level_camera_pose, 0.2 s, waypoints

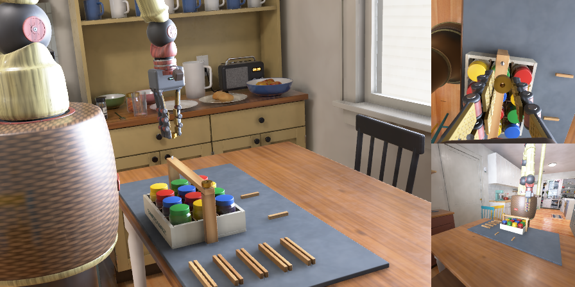R -150 356 1480, 1 100 -1, 85 0 53, 24. Camera 608, -2 26 96, 100 7 0
R462589620501600499585500553024

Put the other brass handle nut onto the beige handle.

R460590622500600500582500557015
